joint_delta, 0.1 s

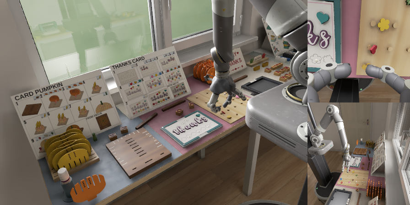R joints -23 38 -26 132 41 21 36, 446 -24 63, 0 -4 -100, 9 -99 4, 24, tips 0 -25 157, 30 122 159, 0 22 160, -30 124 157. Torso joints 781. Base. Camera -277 681 701, 78 -37 -51, -48 -87 -10

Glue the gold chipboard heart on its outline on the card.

R600474574527457449336500t500499500i500503497m500500500r500500500 B500500500
